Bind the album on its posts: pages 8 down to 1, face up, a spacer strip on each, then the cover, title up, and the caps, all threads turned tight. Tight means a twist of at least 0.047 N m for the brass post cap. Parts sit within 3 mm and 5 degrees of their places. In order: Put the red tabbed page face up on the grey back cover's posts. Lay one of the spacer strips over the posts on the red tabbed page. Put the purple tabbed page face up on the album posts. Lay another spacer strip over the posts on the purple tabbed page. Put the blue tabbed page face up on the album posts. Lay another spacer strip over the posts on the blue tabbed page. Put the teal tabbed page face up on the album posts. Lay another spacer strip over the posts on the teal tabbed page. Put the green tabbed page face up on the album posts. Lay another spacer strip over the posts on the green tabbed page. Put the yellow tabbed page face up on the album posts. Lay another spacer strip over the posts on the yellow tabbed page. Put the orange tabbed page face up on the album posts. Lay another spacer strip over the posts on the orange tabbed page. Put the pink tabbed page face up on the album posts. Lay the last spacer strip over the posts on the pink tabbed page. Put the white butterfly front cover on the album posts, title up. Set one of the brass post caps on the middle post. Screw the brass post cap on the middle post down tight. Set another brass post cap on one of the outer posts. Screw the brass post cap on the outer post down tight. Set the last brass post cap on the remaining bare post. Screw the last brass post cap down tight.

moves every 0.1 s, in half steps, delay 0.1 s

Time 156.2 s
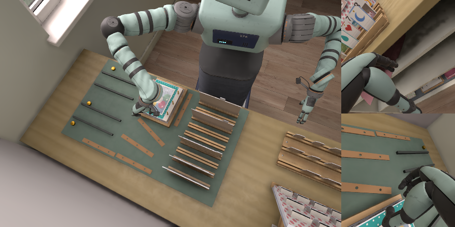C567 R449743349516599501402516487024t513512592i514560591m505537562e430672413 L634777361500600501526499597081t513510603i518411604m503410605e674730449

R505510477500462512500t500500499i501496499m500500498
R505514484500462512500t500501500i500501500m500500501
R505516484500464512500t500504499i499502500m500500501
R505516484500464512500t500502500i499500500m500500501
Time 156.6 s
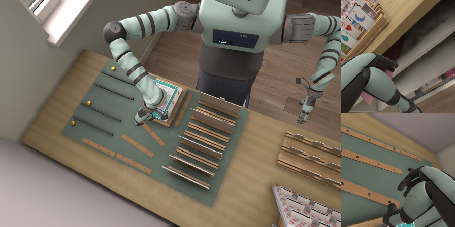C567 R451746343506600506409508460019t514516591i515557591m505537561e432673409 L634777361500600501526499597081t513510603i518411604m503410605e674730449

R505516484500466512500t500502500i500501500
R505514489499468509500
R503508492498476506500
R502502494500486504500
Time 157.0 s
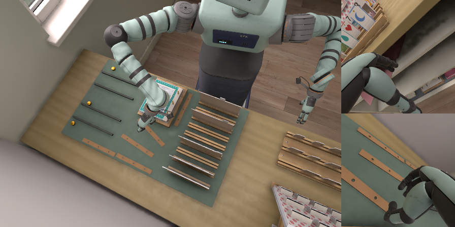C567 R452750339496600507422501438017t514519591i514559591m505537563e432675407 L634777361500600501526499597081t513510603i518411604m503410605e674730449

R501500498
R502498501500498500500
hold
hold
